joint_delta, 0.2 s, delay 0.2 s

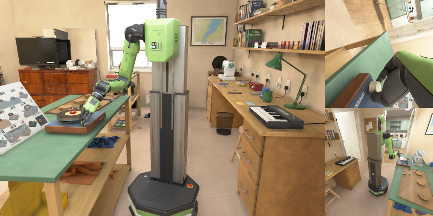R joints -15 21 115 -54 -21, 434 -307 71, 22 -52 -83, 92 40 -1, 11, tips 16 29 124, 16 65 125, 6 45 63, -10 43 56. Torso joints 799. Base. Camera 1380 491 475, -90 -33 -27, -34 94 0

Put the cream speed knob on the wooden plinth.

R500499500500499504t500497500i500503500m500500500r500500500 B500500500
